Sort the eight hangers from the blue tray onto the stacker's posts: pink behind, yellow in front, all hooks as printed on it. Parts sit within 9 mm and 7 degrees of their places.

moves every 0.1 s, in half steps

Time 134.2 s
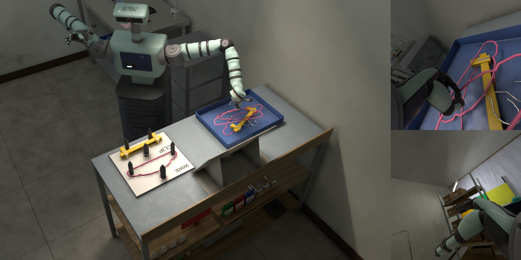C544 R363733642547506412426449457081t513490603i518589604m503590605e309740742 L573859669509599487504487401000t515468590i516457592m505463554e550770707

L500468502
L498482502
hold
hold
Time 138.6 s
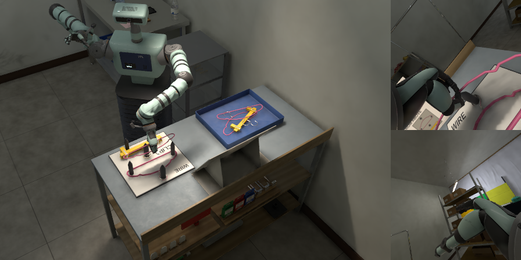C544 R363733642547506412426449457081t513490603i518589604m503590605e308740743 L454836559502600496456505590000t515468590i516457592m505463553e493782638

hold
hold
hold
L504496502
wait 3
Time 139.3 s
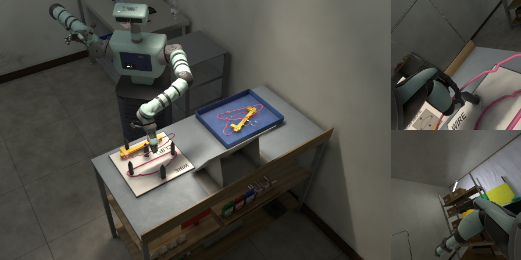C544 R363733642547506412426449457081t513490603i518589604m503590605e308740743 L454836559502600495456505590000t515468590i516457592m505463553e493782638

L502508502500502500500
L502522504502506500500
L502536504
L502546502502504500500
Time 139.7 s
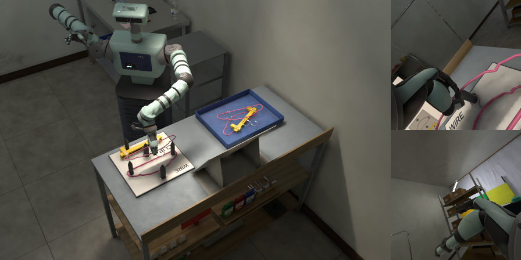C544 R363733642547506412426449457081t513490603i518589604m503590605e308740743 L454841559502600496458504591000t515468590i516457592m505463553e493784637

L502552500
L502552498
L504552496
L507554495
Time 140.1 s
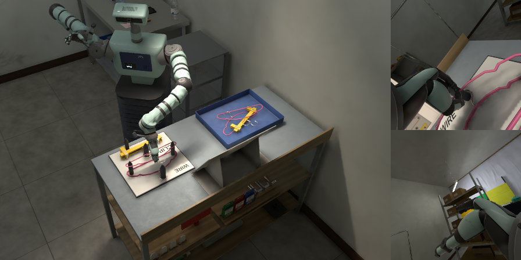C544 R363733642547506412426449457081t513490603i518589604m503590605e308740743 L455854558502600497459503591000t515468590i516457592m505463553e492792637

L507556495
L504556498
L504552502
L502548504e490540503
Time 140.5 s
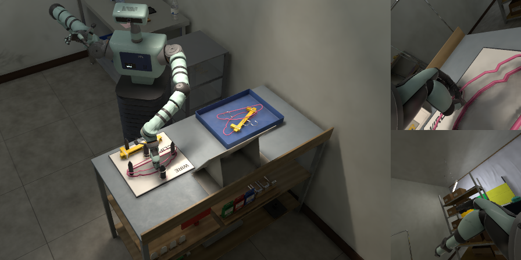C544 R363733642547506412426449457081t513490603i518589604m503590605e309740743 L456867557502600498459503591000t515468590i516457592m505463553e489800637

L499538506
L499530506
L502520504e488508501
L501514506e490502499
